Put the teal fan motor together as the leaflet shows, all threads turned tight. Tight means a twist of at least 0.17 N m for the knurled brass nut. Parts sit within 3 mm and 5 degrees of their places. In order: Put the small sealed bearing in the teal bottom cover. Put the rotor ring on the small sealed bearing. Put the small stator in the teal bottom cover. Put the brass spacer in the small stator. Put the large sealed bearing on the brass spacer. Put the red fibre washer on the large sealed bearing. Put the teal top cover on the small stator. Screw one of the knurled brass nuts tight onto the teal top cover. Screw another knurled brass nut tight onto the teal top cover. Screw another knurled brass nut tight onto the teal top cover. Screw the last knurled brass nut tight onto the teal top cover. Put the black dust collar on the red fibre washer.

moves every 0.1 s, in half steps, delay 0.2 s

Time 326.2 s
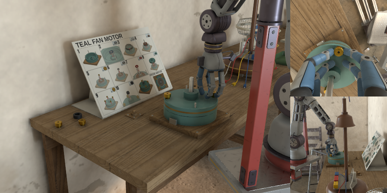C522 R555609513500600500528500404020t518482647i518519647m482516647r482483646e591477460

R502500518500618500500t500520490i500470486m500474486r500526487
R505500518499620501500t500522489i500469484m500476486r500524487
R509500517499622501500t500523489i500468484m500480489r500520489
R513500512500622500500
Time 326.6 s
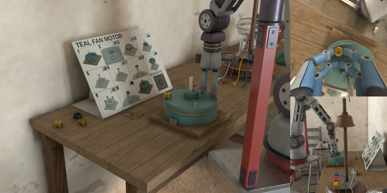C522 R555609516500600500463500407017t518484646i518517646m482505642r482494642e590477462

R516500509500622500500
R517500505500622500500
R517500502500622500500
R517500500500622500500
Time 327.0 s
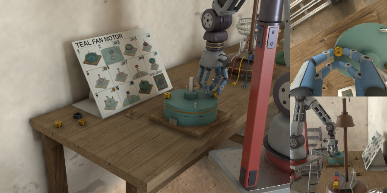C522 R558609519500600500402500482016t518484646i518517646m482504642r482494642e591477463

R517500494500622503500
R514500491500622503500
R511498488500622500500
R508498486500622500500i500470485m500482490r500519490
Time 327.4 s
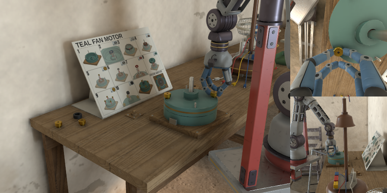C522 R562609518500600500417500556016t518484646i518516646m482504642r482494642e592477462

R505500483501622501500
R501498482501622501500
R497498483499622501500
R492500485499622501500
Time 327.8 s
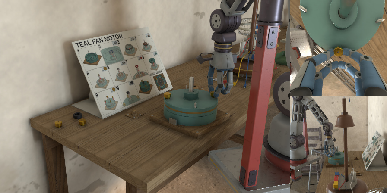C522 R564609514500600500502500600016t518484646i518516646m482505642r482494642e594476459

R488500486501622501500t501522490i499471486m500482491r500518491
R484498488501622501500
R483498492500622500500
R480498495499622501500t501521491i499472487m500484491r500517491
